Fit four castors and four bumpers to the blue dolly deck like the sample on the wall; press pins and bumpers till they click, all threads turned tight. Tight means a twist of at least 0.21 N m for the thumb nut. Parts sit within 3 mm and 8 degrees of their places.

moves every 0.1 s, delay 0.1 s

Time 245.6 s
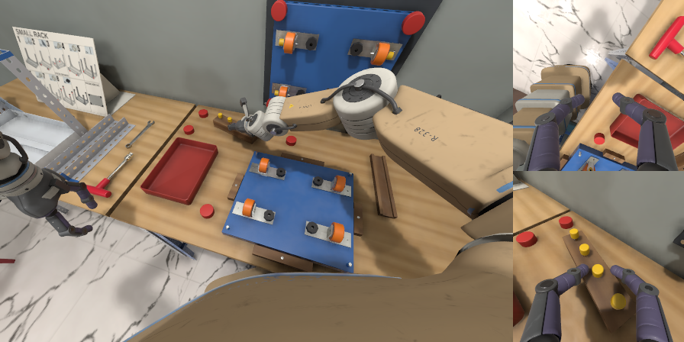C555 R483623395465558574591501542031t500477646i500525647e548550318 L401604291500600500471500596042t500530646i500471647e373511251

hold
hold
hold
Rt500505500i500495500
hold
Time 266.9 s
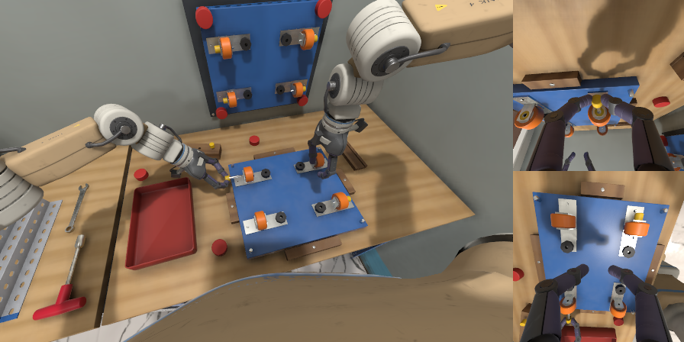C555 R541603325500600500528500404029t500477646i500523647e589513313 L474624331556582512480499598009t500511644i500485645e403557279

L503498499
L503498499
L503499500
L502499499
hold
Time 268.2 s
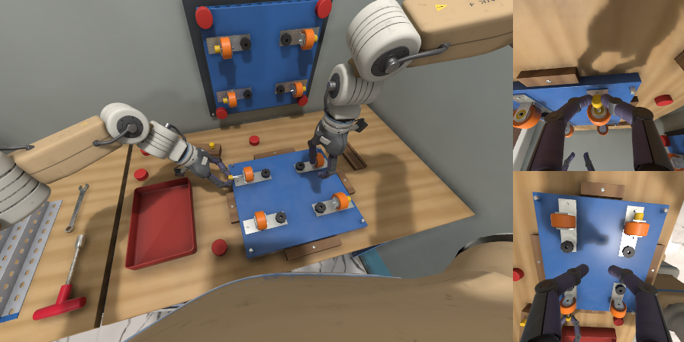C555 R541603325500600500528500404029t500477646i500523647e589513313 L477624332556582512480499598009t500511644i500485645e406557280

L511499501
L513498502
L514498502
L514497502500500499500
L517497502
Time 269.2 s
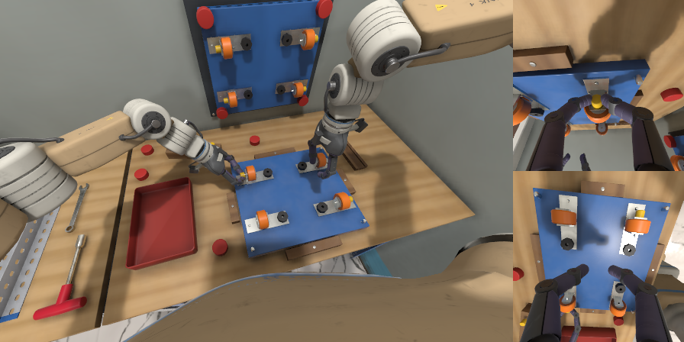C555 R541603325500600500528500404029t500477646i500523647e589513313 L486624334556582511480500598009t500510644i500485645e416556284

hold
L509498499
L510498500
hold
hold
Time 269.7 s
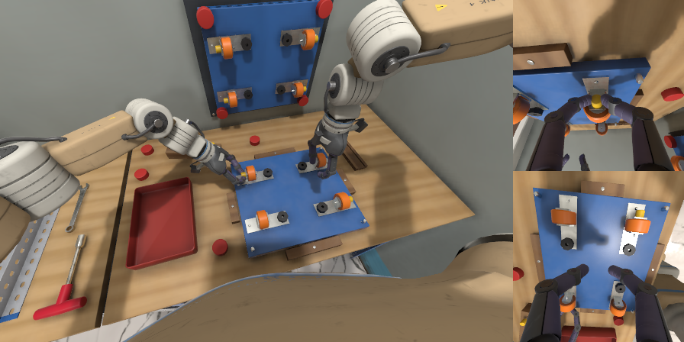C555 R541602325500600500528500404029t500477646i500523647e590513313 L487624334556582511480500598009t500510644i500484645e417556284

hold
L505498498t500479488i500533482
L501498497t500501500i500501500
L500498497t500502500i500498500
L499497498t500503500i500496500
L493491498502500501500t500506500i500495500
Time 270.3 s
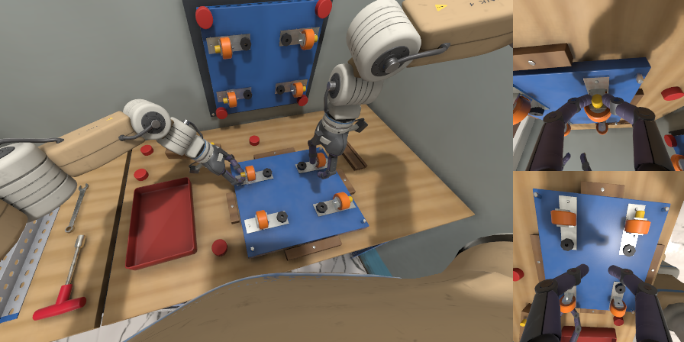C555 R541603325500600500528500404029t500477646i500523647e589513313 L486624334556582511480500598014t500513644i500483646e414556283

L485485498504502503500t500508501i500495501
L476485503509505507500i500497501
L469489510515507512500t500504501
L466491515519510517500
L467493516521513521500
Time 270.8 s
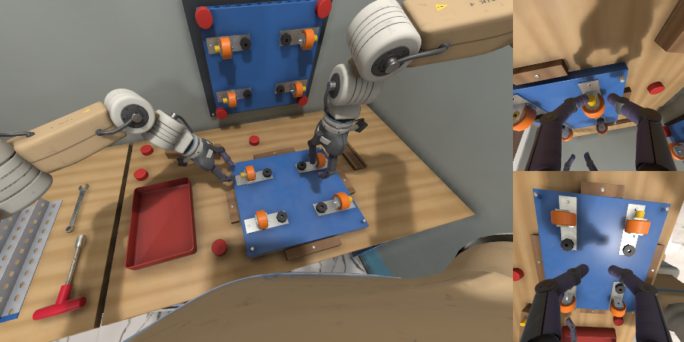C555 R541603325500600500528500404029t500477646i500523647e589513313 L477619336548585520487484598028t500522645i500478646e407552282

L469495515521514523500
L469495514520514525500
L471495514518514527500
L472495514517514529500e509482505
L473496514515513530500
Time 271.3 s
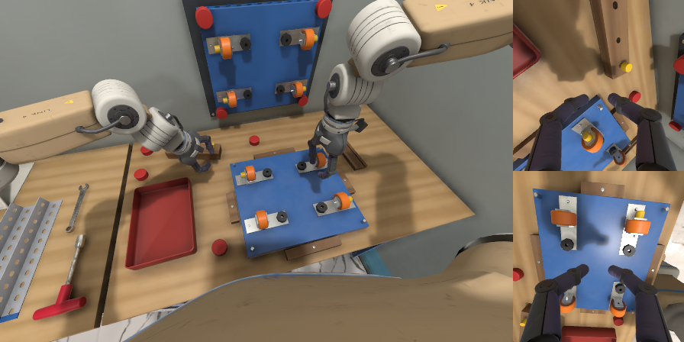C555 R541603325500600500528500404029t500477646i500523647e589513313 L459617346519588544526453584028t500523646i500478647e405543283

L473496514513512530500
L472496515511512531500
L470497515509511533500
L469497516507510533500
L468496517505509532500
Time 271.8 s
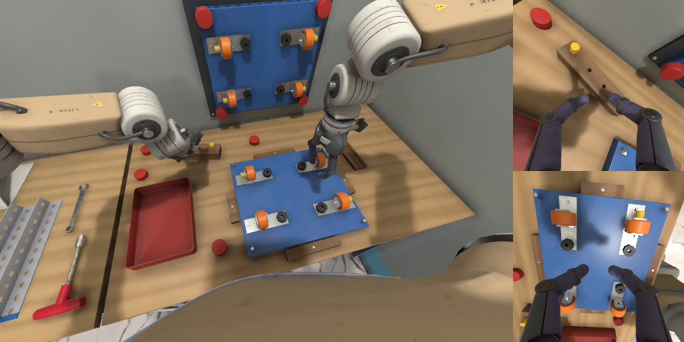C555 R541603325500600500528500404029t500477646i500523647e589513313 L443615355484576563569463562028t500523646i500478647e413537286

L468497517503507528500
L470498515502504523500
L472500514502502516500
L475502512501501509500
L483506507
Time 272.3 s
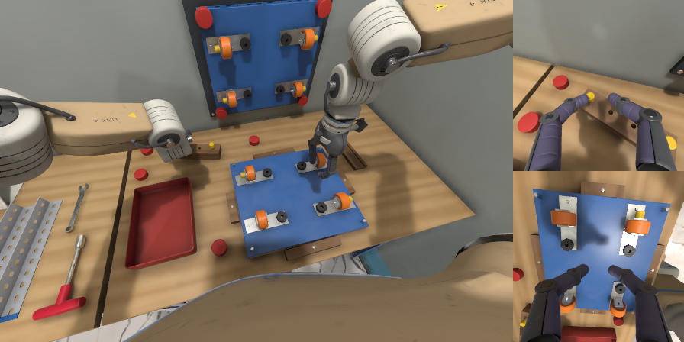C555 R541603325500600500528500404029t500477646i500523647e589513313 L426614365459559570586497552028t500523646i500478647e422538287

L491508502
L497505499
hold
L499499498
hold
hold
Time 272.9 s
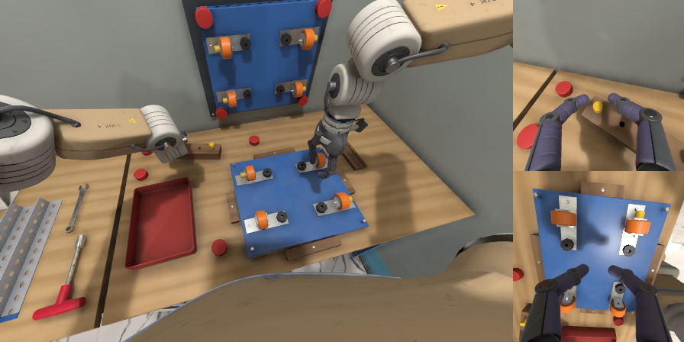C555 R541603325500600500528500404029t500477646i500523647e589513313 L422617368458557570586500552028t500523646i500478647e421541287

hold
L500503497
L500508496500501501500
L499510497e499512499
L499510498e497515498
L499508498
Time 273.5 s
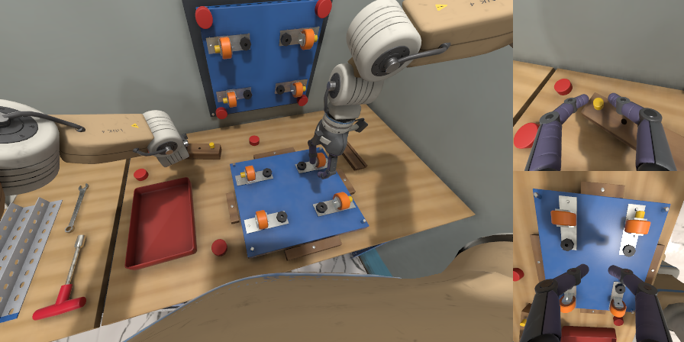C555 R541603325500600500528500404029t500477646i500523647e589513313 L422620367458557571586501551028t500523646i500478647e421543287

L499505498
L500503498
L500500498
hold
hold
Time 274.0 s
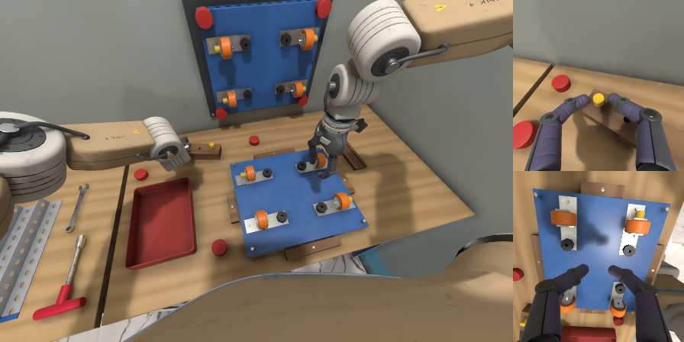C555 R541603325500600500528500404029t500477646i500523647e589513313 L422624367458557571586501551028t500523646i500478647e421547286

Lt500496500i500505500
hold
Lt500496500i500505500
Lt500496500i500505500
Lt500496500i500505500
Lt500496500i500505500
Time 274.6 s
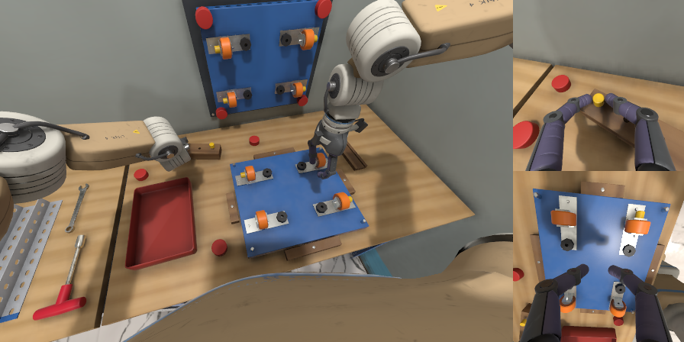C555 R541603325500600500528500404029t500477646i500523647e589513313 L422623367458557571586501551018t500518646i500483647e421547286

Lt500501500i500502499
Lt500484492i500525487
Lt500468481i500544468
Lt500459470i500552452
L499497499i500551453
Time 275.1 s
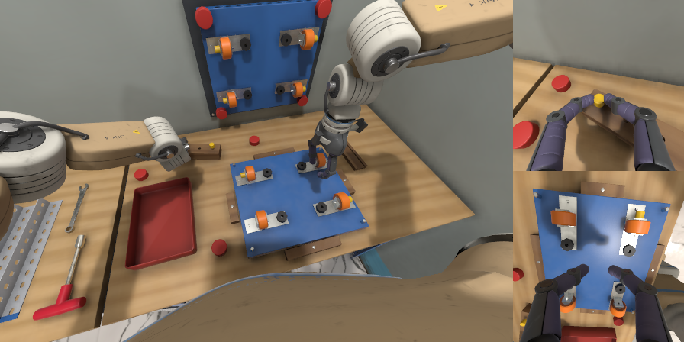C555 R541603325500600500528500404029t500477646i500523647e589513313 L422623367458557571586501551011t500515645i500488645e421547286

L499491498t500461472
L499485498t500462473i500552453
L500481498
L501480497500499499500
L505482491500499495500
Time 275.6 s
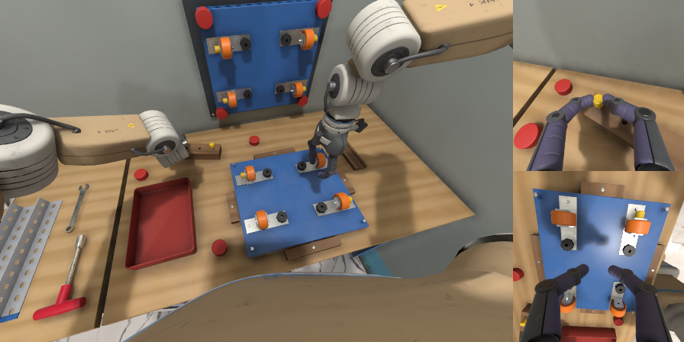C555 R541603325500600500528500404029t500477646i500523647e589513313 L422618367458557571586501551009t500513644i500487645e419543287

L511485483500498491500
L517491473500497486500
L522497467499496481500
L525502463498494476500
L527504461496492472500
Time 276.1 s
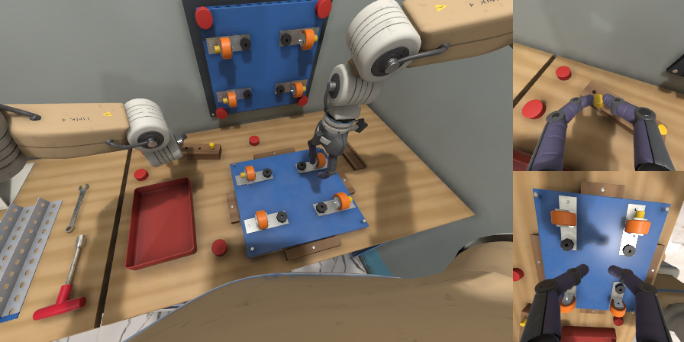C555 R541603325500600500528500404029t500477646i500523647e589513313 L429613357468565569582483554009t500513644i500487645e411538285

L528505459494490468500
L528505459492488466500
L527505461490487467500
L527505461488486467500
L527505461486486468500
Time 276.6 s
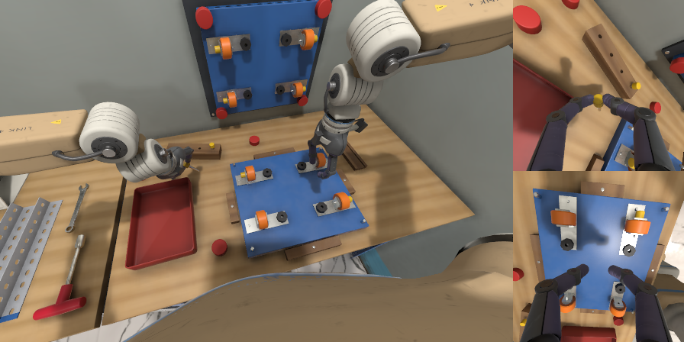C555 R541603325500600500528500404029t500477646i500523647e589513313 L445616336498582557551452571009t500513644i500487645e398541280

L528506461483485469500
L528506460481485471500
L529506459480485472500
L532506457478485473500
L532507456477487476500
